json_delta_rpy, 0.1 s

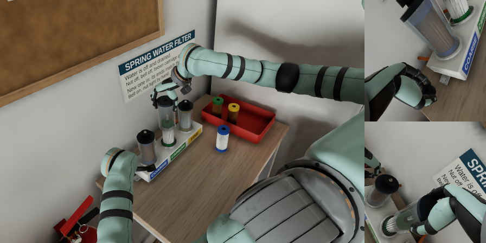R 553 122 207, 1 0 -100, 81 58 0, 50, tips 12 8 105, 18 70 105, 3 71 105. L 489 317 40, 0 0 -100, -99 14 0, 20, tips 13 -23 104, 18 -55 104, 3 -56 104. Base. Camera -13 420 670, 65 -42 -64, -55 -84 -1

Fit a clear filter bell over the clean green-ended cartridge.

{"right": {"position": {"x": 0.1, "y": 0.1, "z": -12.6}, "grip": 0.44}, "left": {"grip": 0.06}}
